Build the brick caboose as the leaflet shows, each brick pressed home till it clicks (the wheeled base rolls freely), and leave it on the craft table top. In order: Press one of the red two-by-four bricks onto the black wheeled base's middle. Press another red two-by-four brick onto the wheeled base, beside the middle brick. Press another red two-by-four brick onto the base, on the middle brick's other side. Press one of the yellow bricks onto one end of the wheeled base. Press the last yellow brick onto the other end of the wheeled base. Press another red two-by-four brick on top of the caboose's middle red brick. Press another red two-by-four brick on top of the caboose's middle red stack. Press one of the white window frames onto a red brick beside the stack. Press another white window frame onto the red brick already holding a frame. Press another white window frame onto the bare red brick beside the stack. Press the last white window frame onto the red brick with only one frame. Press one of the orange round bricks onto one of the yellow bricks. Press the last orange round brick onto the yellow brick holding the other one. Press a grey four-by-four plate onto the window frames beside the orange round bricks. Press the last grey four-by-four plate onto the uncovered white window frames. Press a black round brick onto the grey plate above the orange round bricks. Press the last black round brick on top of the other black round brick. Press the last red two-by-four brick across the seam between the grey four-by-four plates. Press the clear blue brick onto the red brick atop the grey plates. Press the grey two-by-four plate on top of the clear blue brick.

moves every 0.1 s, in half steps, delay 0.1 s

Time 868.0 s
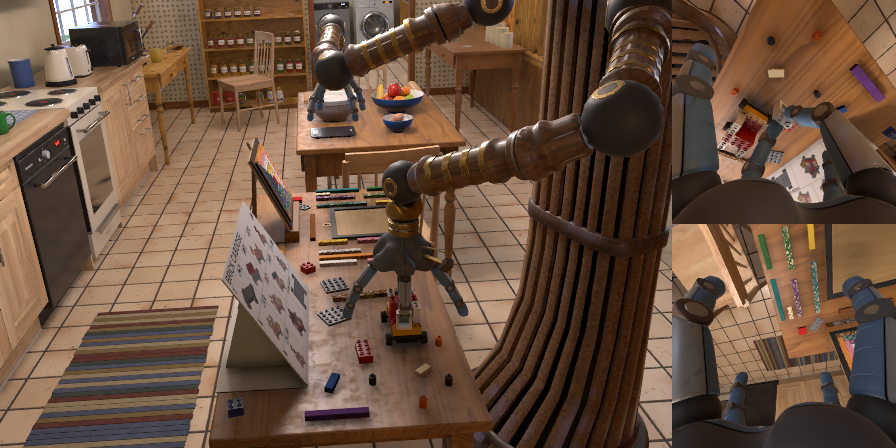C523 R495630809500600500417500444195t500390679i609500679m500609679r391500679e496577706 L526673539500600500488500401010t500514678i621500675m500485679r384500677e599559478

L501496522501536502500
L501496519500536500500
L501498519500536500500e471482511
L501498522500536500500e471482511
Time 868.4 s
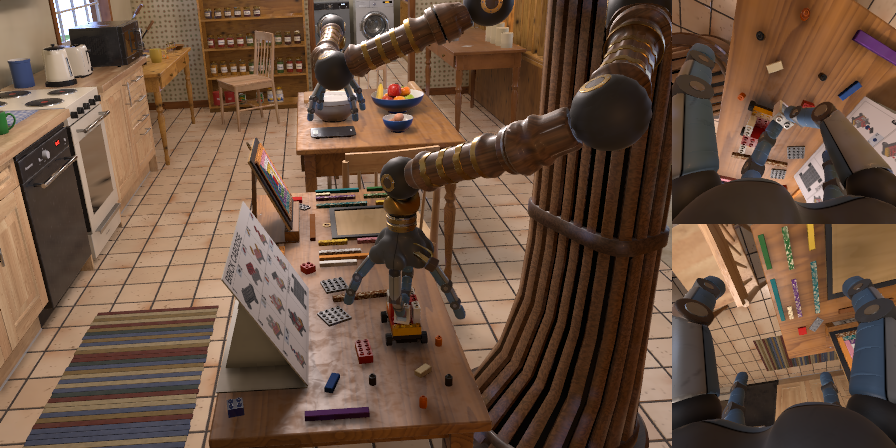C523 R495630809500600500417500444195t500390679i609500679m500609679r391500679e496577706 L526672544500600500461500408010t500514678i621500675m500485679r384500677e594556480

L501496522500534500500
L499494520500534500500
L501496519500536500500
L502496520501536502500
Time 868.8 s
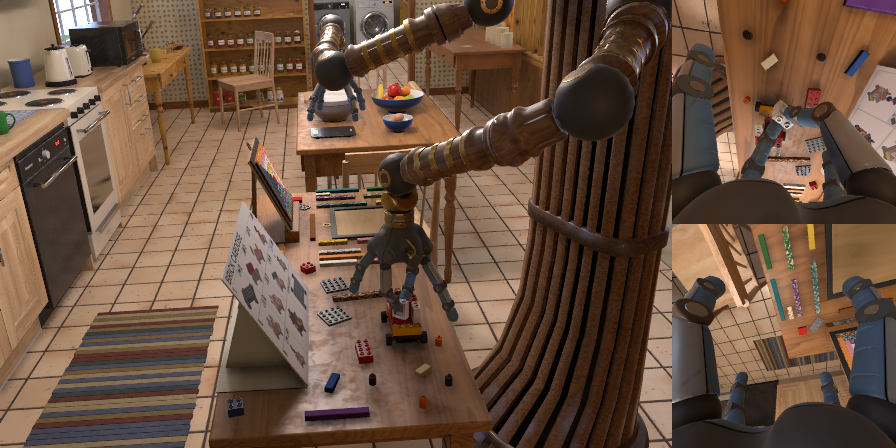C523 R495630809500600500417500444195t500390679i609500679m500609679r391500679e496577706 L525671548500600500437500422010t500514678i621500675m500485679r384500677e589553482

L501496522501536502500
L499496520500536500500
L501498519500536500500
L502498520500536500500e473488517
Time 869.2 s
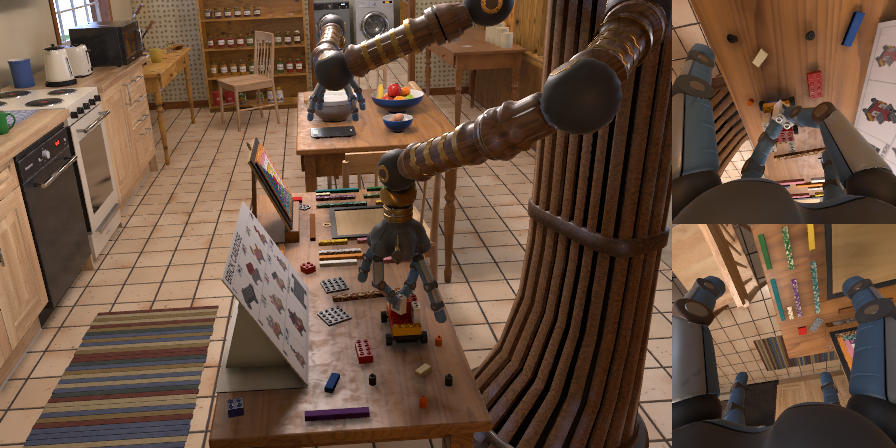C523 R495630809500600500417500444195t500390679i609500679m500609679r391500679e496577706 L525671553500600500418500443010t500514678i621500675m500485679r384500677e585551484

L499496520500536500500
L499496520501536502500
L502498520501536502500
L501498519500534500500
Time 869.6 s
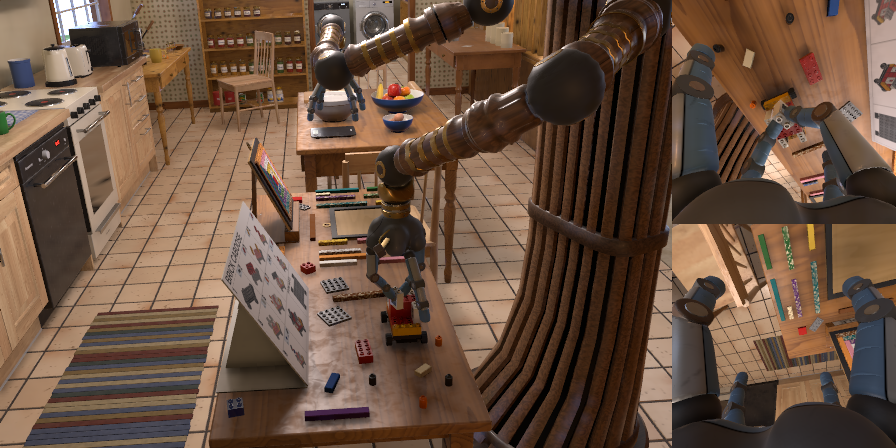C523 R495630809500600500417500444195t500390679i609500679m500609679r391500679e496577706 L524671558500600500405500468010t500514678i621500675m500485679r384500677e581549487

L501500519500532500500
L501502519500530500500t500487493m500519489
L499504520500522500500
L499506520500514500500
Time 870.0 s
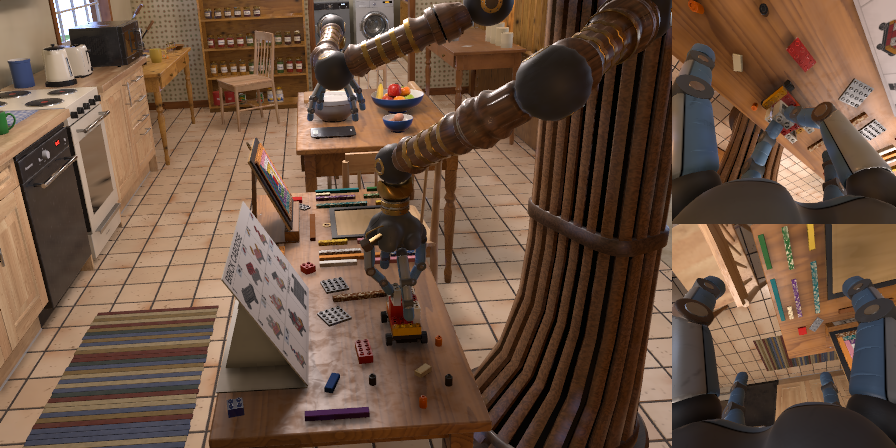C523 R495630809500600500417500444195t500390679i609500679m500609679r391500679e496577706 L524671562500600500400500491010t500514678i621500675m500485679r384500677e577548490

L502510516
L501512509501502502500e488506511
L502508503e493500505
Le497502502
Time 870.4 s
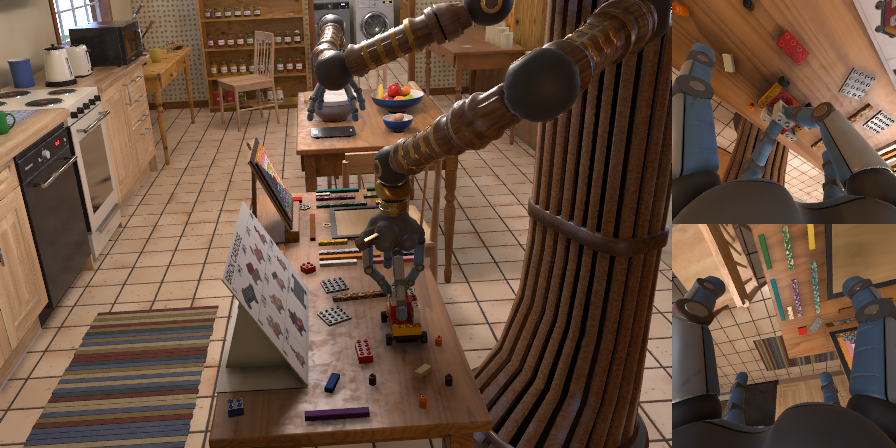C523 R495630809500600500417500444195t500390679i609500679m500609679r391500679e496577706 L524674566500600500400500496010t500514678i621500675m500485679r384500677e574549492

hold
hold
L503504498500500497500
L503510498
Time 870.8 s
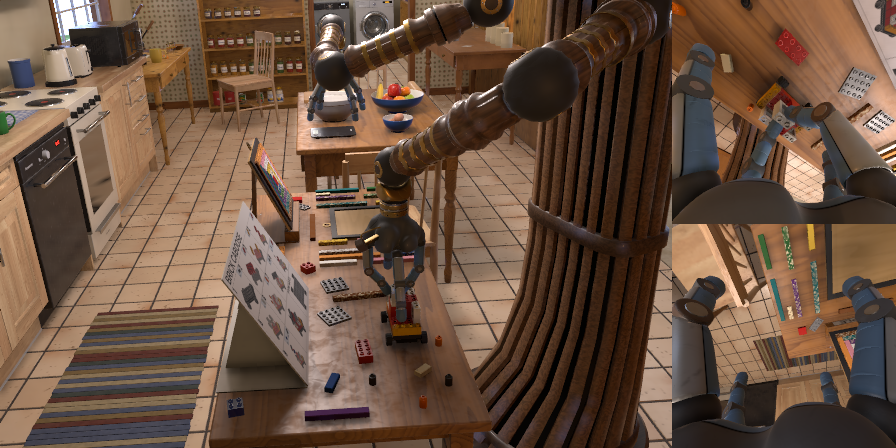C523 R495630809500600500417500444195t500390679i609500679m500609679r391500679e496577706 L524674566500600500400500496010t500514678i621500675m500485679r384500677e575549491

L504516499
L504522499499500498500
L504526499
L502526499
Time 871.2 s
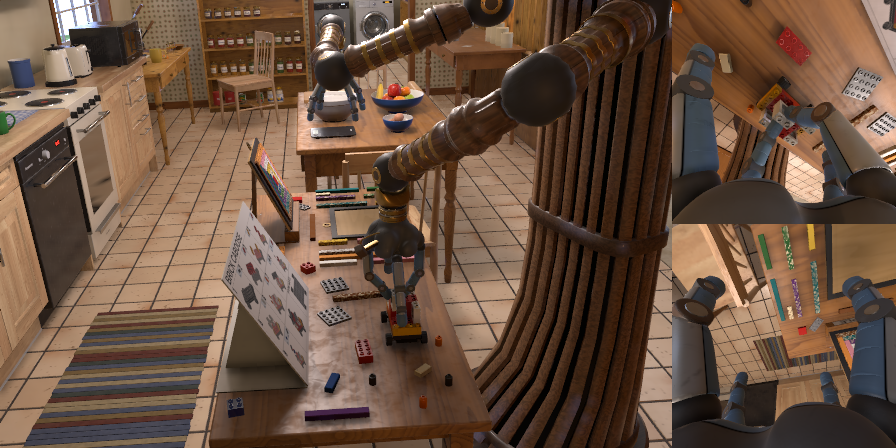C523 R495630809500600500417500444195t500390679i609500679m500609679r391500679e496577706 L524677565502600500400502496010t500514678i621500675m500485679r384500677e574552493

L502522499
L502518499
L503512500
L503506500
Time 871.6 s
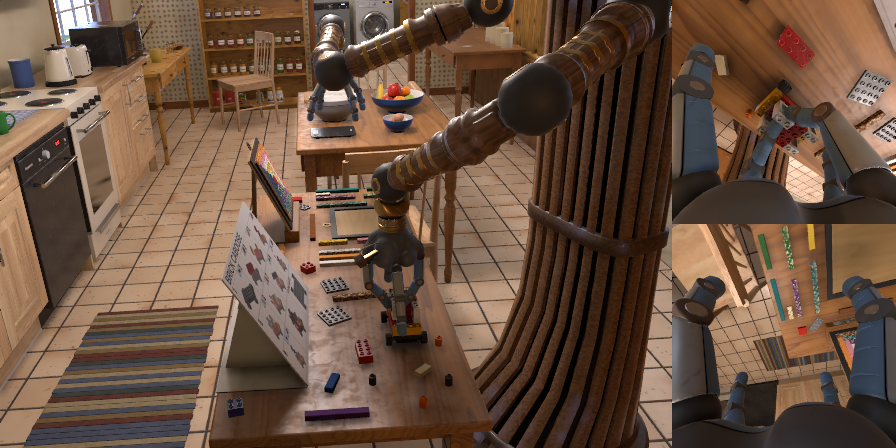C523 R495630809500600500417500444195t500390679i609500679m500609679r391500679e496577706 L524683565502600500400502496010t500514678i621500675m500485679r384500677e573556494

L502504503
L502502503
L502502503
L503502500
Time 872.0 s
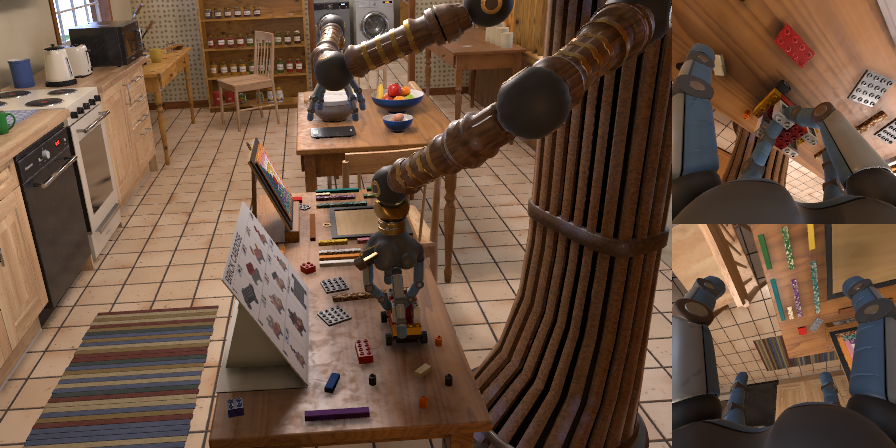C523 R495630809500600500417500444195t500390679i609500679m500609679r391500679e496577706 L524684566502600500400502496010t500514678i621500675m500485679r384500677e573557494

hold
L503502498
L502504499
L502504499
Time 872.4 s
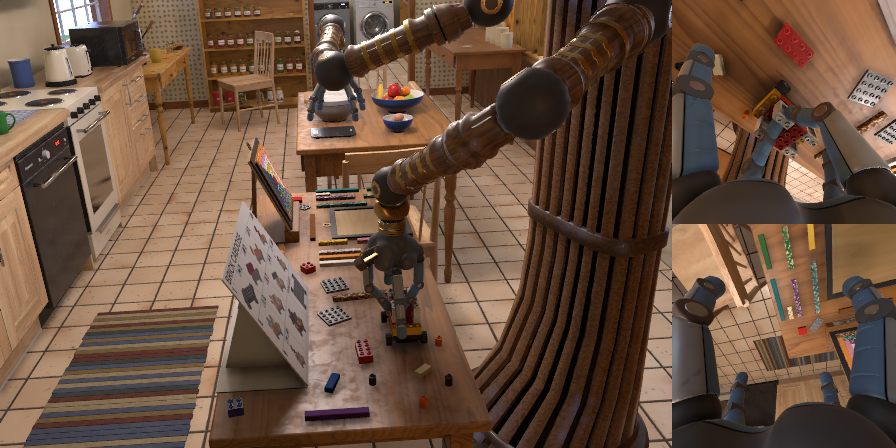C523 R495630809500600500417500444195t500390679i609500679m500609679r391500679e496577706 L524685566502600500400502496010t500514678i621500675m500485679r384500677e573557495

L503504500
L504506499
hold
hold
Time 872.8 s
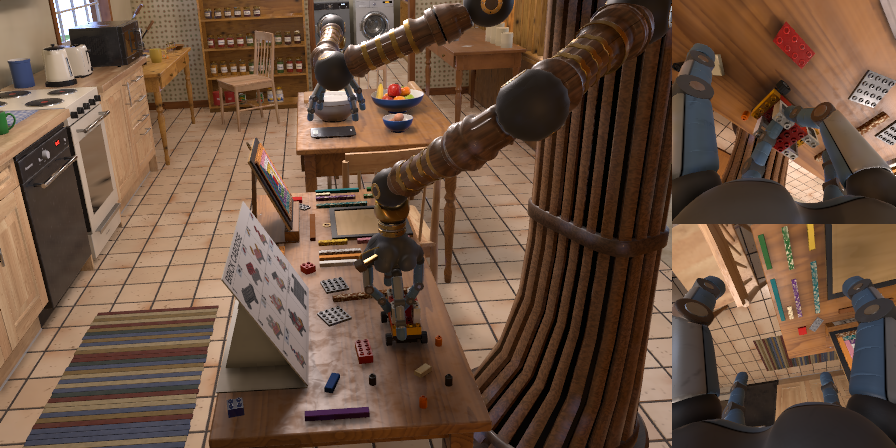C523 R495630809500600500417500444195t500390679i609500679m500609679r391500679e496577706 L524685566502600500400502496010t500514678i621500675m500485679r384500677e573558495

hold
L502504499
L502506499
L503508498
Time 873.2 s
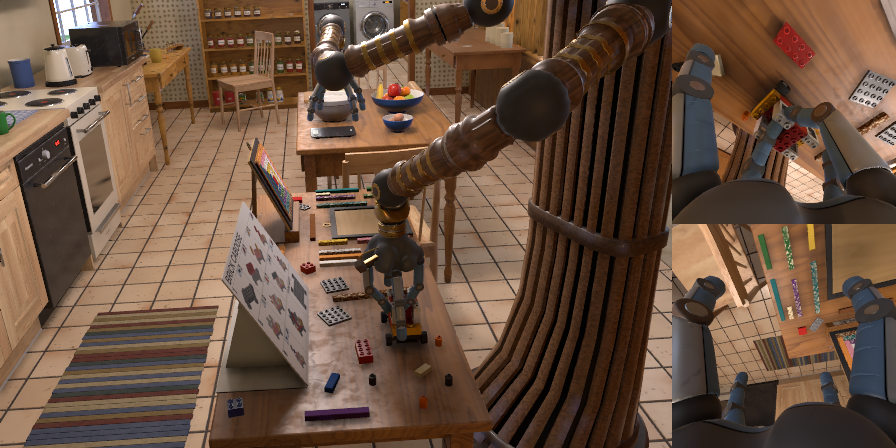C523 R495630809500600500417500444195t500390679i609500679m500609679r391500679e496577706 L524686566502600500400502496010t500514678i621500675m500485679r384500677e573558495

L503508498
hold
hold
L504504499
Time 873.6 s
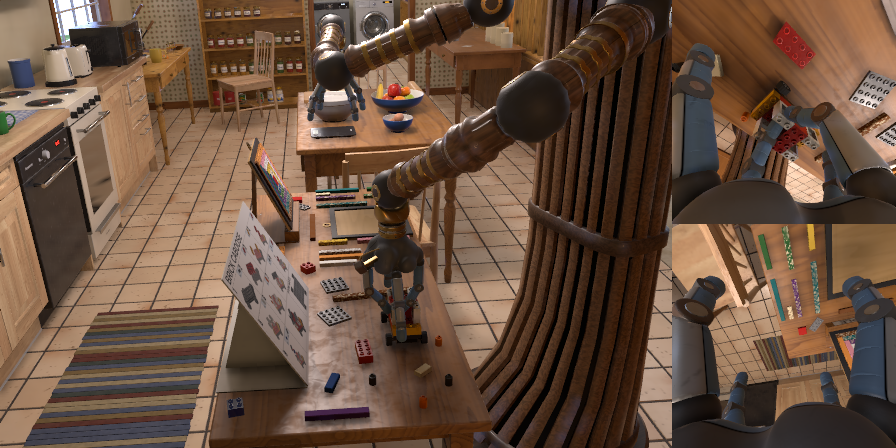C523 R495630809500600500417500444195t500390679i609500679m500609679r391500679e496577706 L524686566502600500400502496010t500514678i621500675m500485679r384500677e573558495

L504500499
L503500498
L503498498
hold
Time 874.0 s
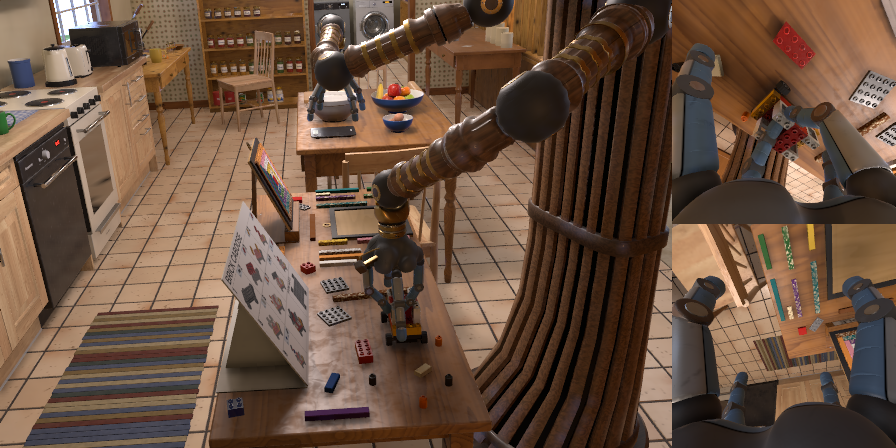C523 R495630809500600500417500444195t500390679i609500679m500609679r391500679e496577706 L524686566502600500400502496010t500514678i621500675m500485679r384500677e573558495

hold
Lt500490494m501514492
Lt500497498m500505498
Lt500501500m500499500
Lt500501500m500499500
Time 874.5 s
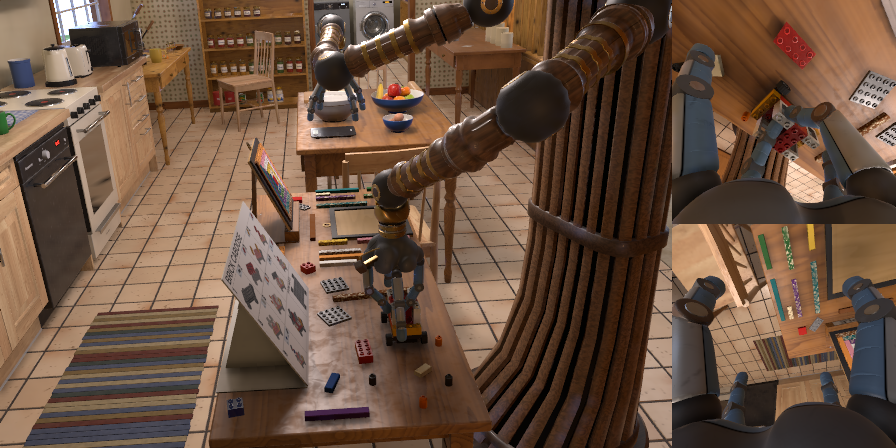C523 R495630809500600500417500444195t500390679i609500679m500609679r391500679e496577706 L524686566502600500400502496011t500515679i621500675m500484679r384500677e573558495

Lt500501500m500498500
Lt500502500m500498500
Lt500503499m500497499
hold
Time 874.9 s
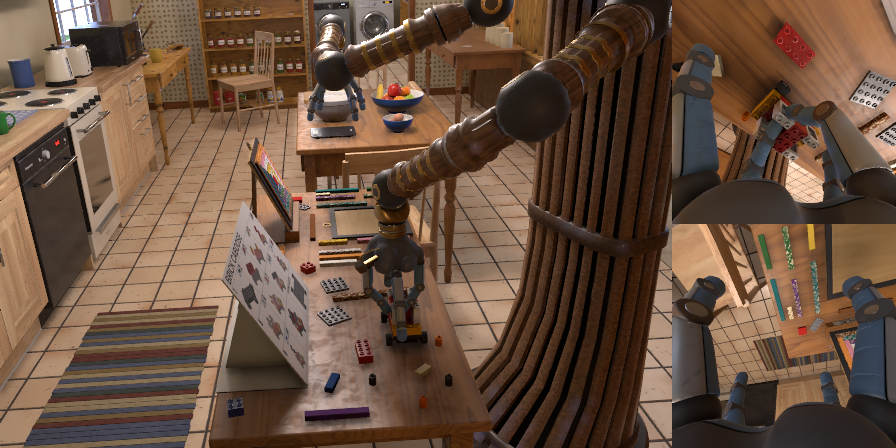C523 R495630809500600500417500444195t500390679i609500679m500609679r391500679e496577706 L524686566502600500400502496016t500517679i621500675m500482679r384500677e573558495

Lt500502500i509500494m500498500r489500494
Li514500491r483500491
Li519500487r480500488
L503494500i516500489r484500489
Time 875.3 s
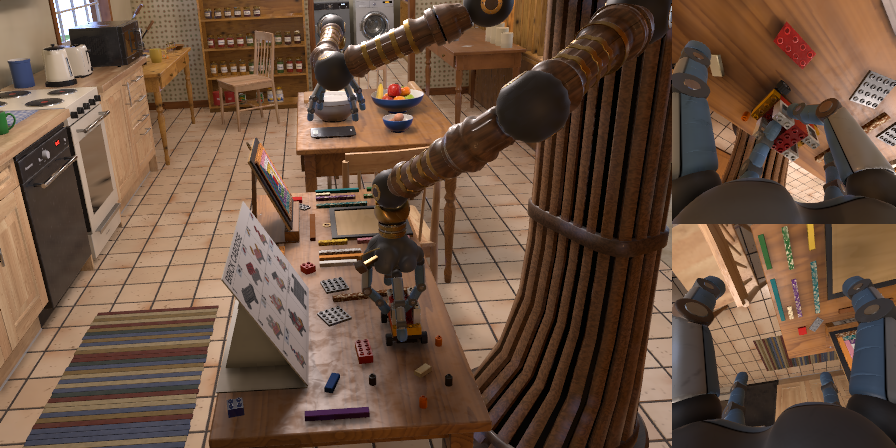C523 R495630809500600500417500444195t500390679i609500679m500609679r391500679e496577706 L524686566502600500400502496021t500520679i630500670m500480679r372500671e573558495

L503486500i512500491r486500490
L502476499r490500492
L503468498500498500500t500503500i503500497m500497500
L510470498500486500500t500504500m500496500
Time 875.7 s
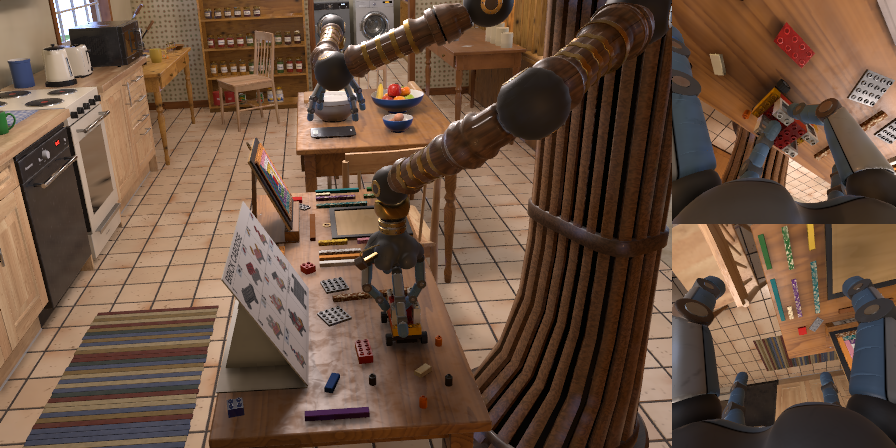C523 R495630809500600500417500444195t500390679i609500679m500609679r391500679e496577706 L524682566502600500400502496021t500520679i645500659m500480679r356500659e574555493

L519478496500474500500t500504500e512494489
L524486493500468500500i504500496r499500499e517498486
L526490492501466502500e521506485
L527492493500466500500i505500496
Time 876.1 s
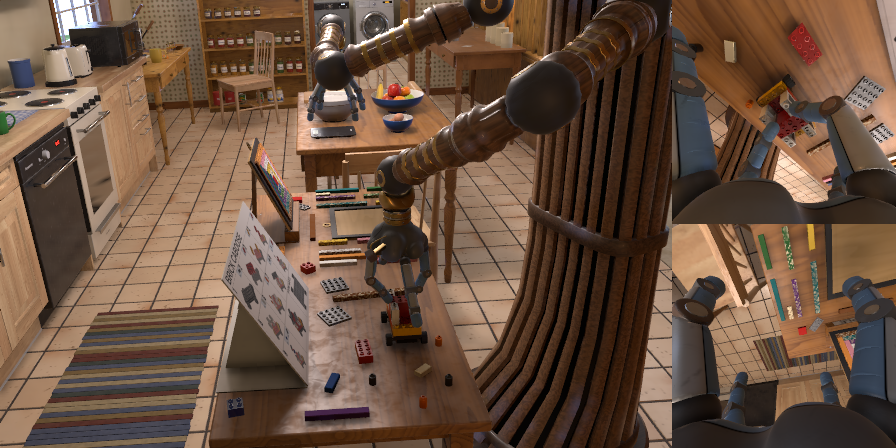C523 R495630809500600500417500444195t500390679i609500679m500609679r391500679e496577706 L528678565501600500403501476029t500524679i642500661m500476679r355500658e578554490

L526492492500466500500i503500497
L526492492500466500500i503500497
L526494489500464500500i501500499
L526496489500464500500
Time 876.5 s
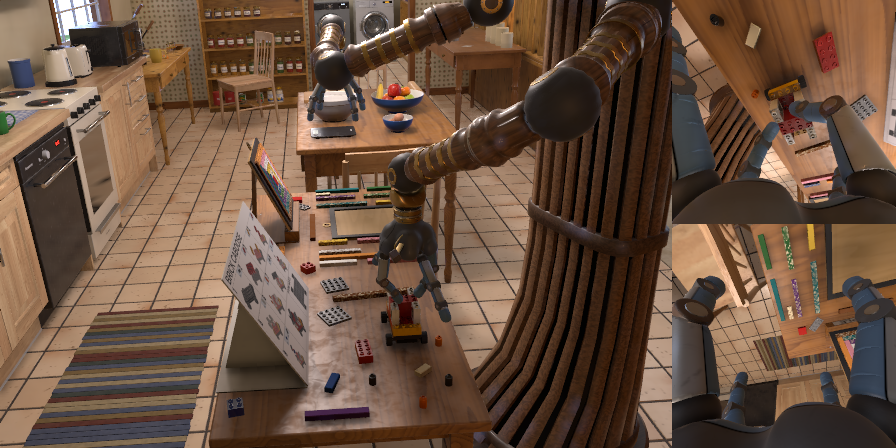C523 R495630809500600500417500444195t500390679i609500679m500609679r391500679e496577706 L533676563501600501413501451029t500524679i645500658m500476679r354500658e584557486

L526498489500466500500
L525500487500466500500
L525502487500466500500
L526506489500466500500e525516490
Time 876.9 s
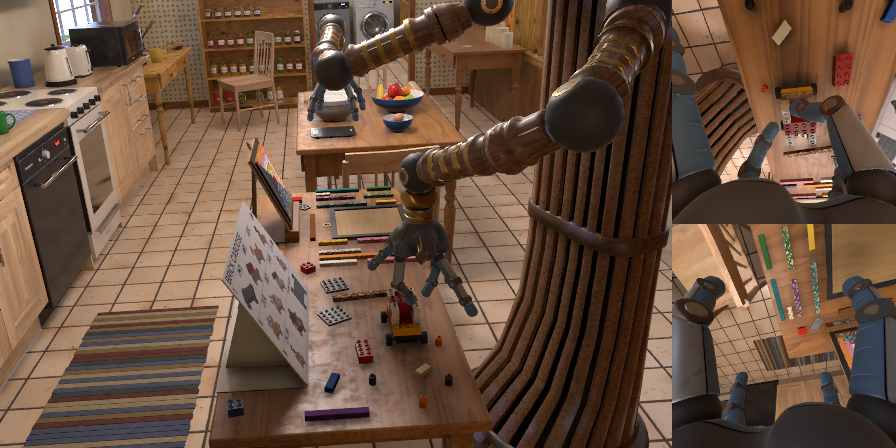C523 R495630809500600500417500444195t500390679i609500679m500609679r391500679e496577706 L538676561501600501429501429029t500524679i646500657m500476679r354500658e592561482

L526508492500466500500
L526508492500466500500
L526510492500464500500
L525512494500464500500
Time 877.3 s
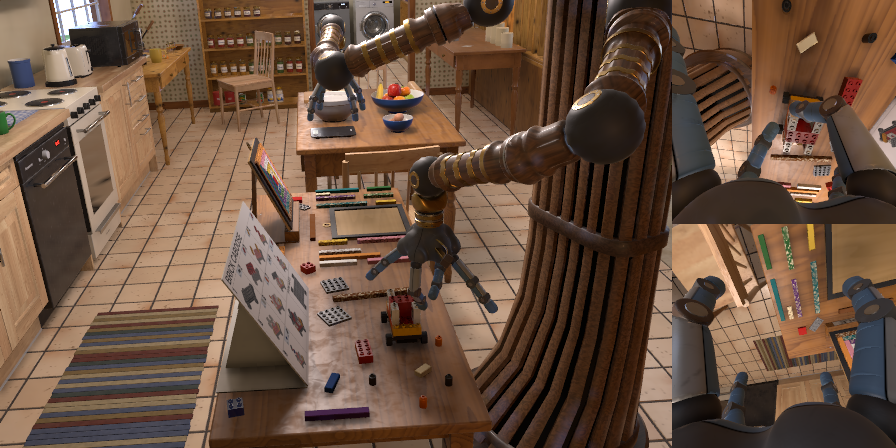C523 R495630809500600500417500444195t500390679i609500679m500609679r391500679e496577706 L543678559500600501451501413029t500524679i646500658m500476679r354500658e599566480

L522516497500466500500
L519518496499466498500
L517520496497466500500
L513522498498466501500
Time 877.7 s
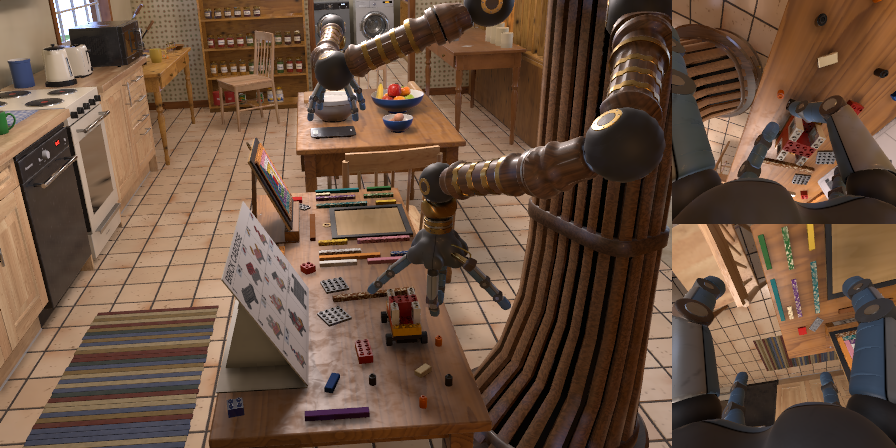C523 R495630809500600500417500444195t500390679i609500679m500609679r391500679e496577706 L547681558500600501473501404029t500524679i646500658m500476679r354500658e604571480

L512524496500466500500
L510524498500468500500
L507520500500470500500
L504516499500476500500
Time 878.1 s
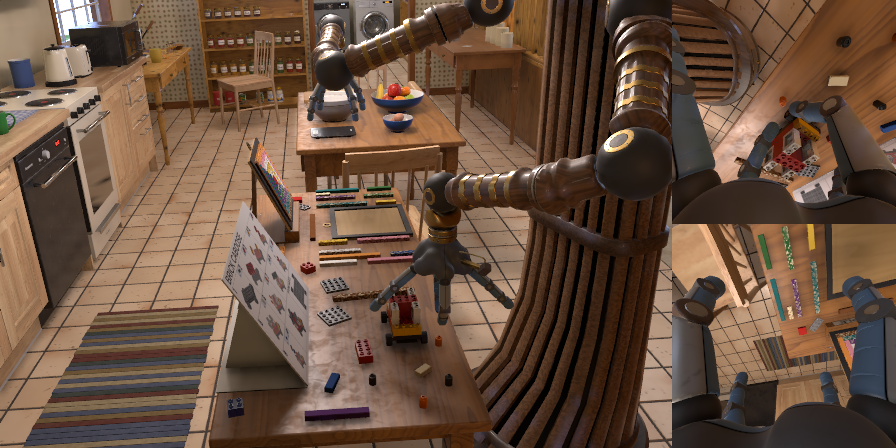C523 R495630809500600500417500444195t500390679i609500679m500609679r391500679e496577706 L549687558500600501501501400029t500524679i646500658m500476679r354500658e610581481

L502514499498482501500
L502508499498488501500
L503504500500494500500
hold
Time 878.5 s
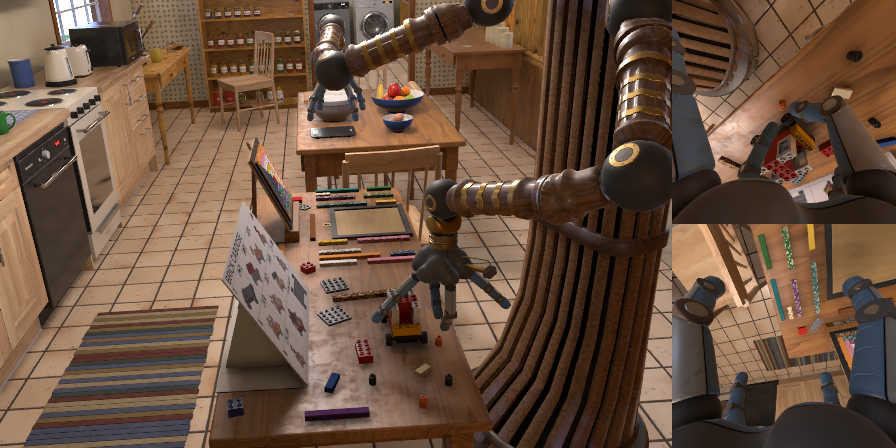C523 R495630809500600500417500444195t500390679i609500679m500609679r391500679e496577706 L549690558500600500514500401029t500524679i646500658m500476679r354500658e612584482

hold
hold
L503506500
L502514503501498502500
L502522506
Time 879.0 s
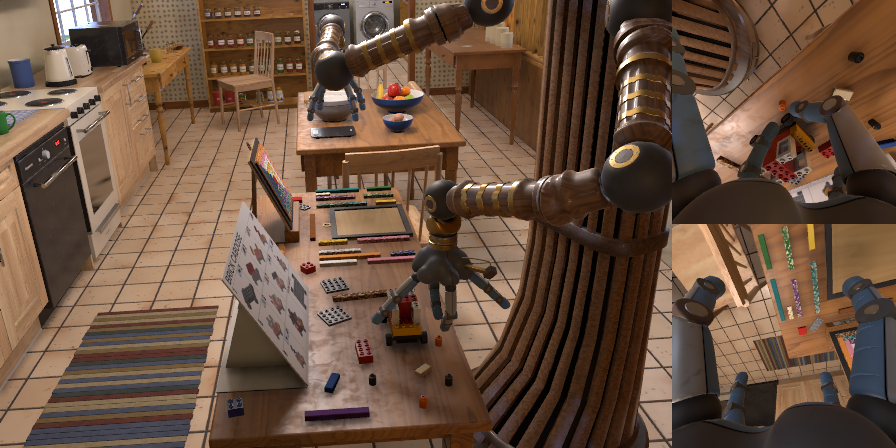C523 R495630809500600500417500444195t500390679i609500679m500609679r391500679e496577706 L549691558500600500514500401029t500524679i646500658m500476679r354500658e612585483

L499528506
L499532506498500501500
L502534506
L501530502
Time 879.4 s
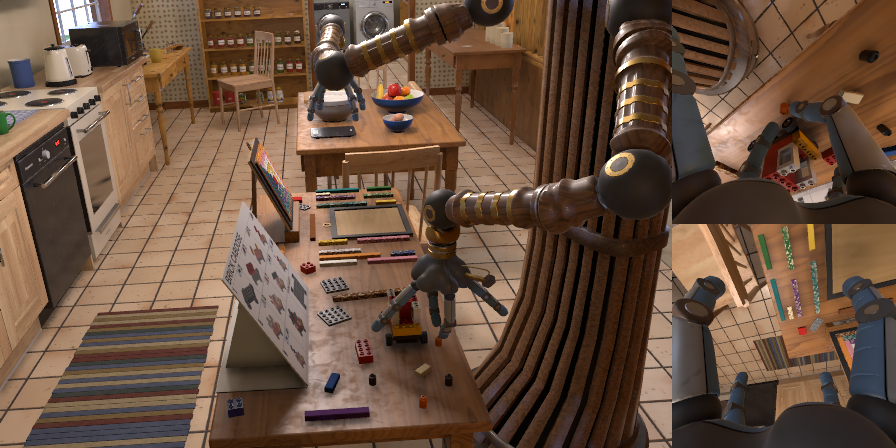C523 R495630809500600500417500444195t500390679i609500679m500609679r391500679e496577706 L549697560500600500515500401029t500524679i646500658m500476679r354500658e611589485

L503524500
L502514499
L502508499
hold
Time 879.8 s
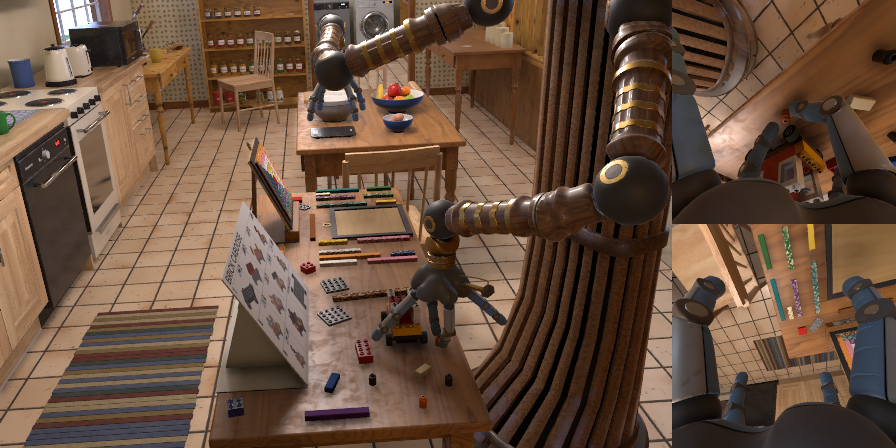C523 R495630809500600500417500444195t500390679i609500679m500609679r391500679e496577706 L549702560500600500515500401029t500524679i646500658m500476679r354500658e611591487

hold
Lt500498500m500503500
Lt500495500m500505500
hold
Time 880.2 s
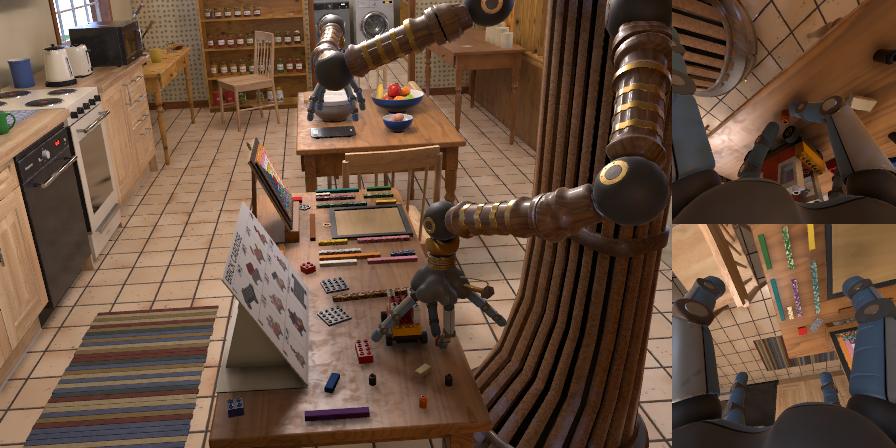C523 R495630809500600500417500444195t500390679i609500679m500609679r391500679e496577706 L549703560500600500515500401025t500522679i646500658m500478679r354500658e611591487

Lt500495500m500505500
Lt500495500m500505500
Lt500495500m500505500
Lt500495500m500506500
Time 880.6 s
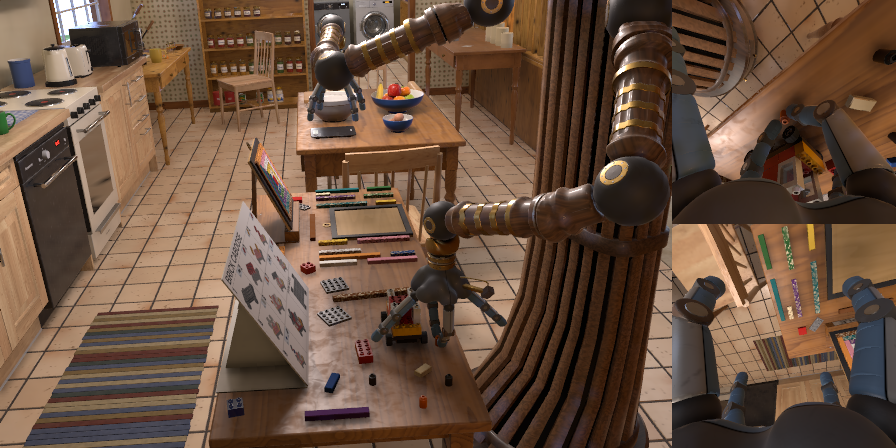C523 R495630809500600500417500444195t500390679i609500679m500609679r391500679e496577706 L549703560500600500515500401015t500517679i646500658m500482679r354500658e611591487

Lt500499500m500502499
Lt500496497i498500502m500507495r502500502
Lt500492495i493500506m500513492r507500506
Lt500490494m500515491r508500506
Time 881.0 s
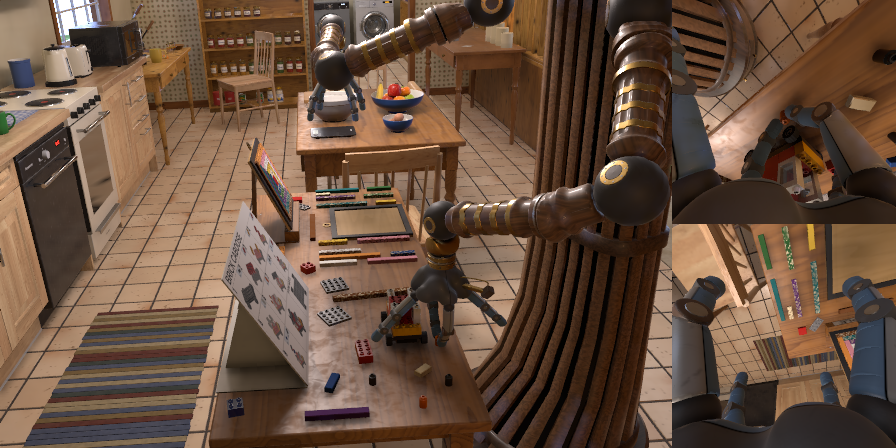C523 R495630809500600500417500444195t500390679i609500679m500609679r391500679e496577706 L549703560500600500515500401011t500515679i644500659m500485678r356500659e611591487

L503494500i492500506r508500506
L503490500i492500506r508500506
L502484499i492500506r508500505
L502476499i492500505r508500505
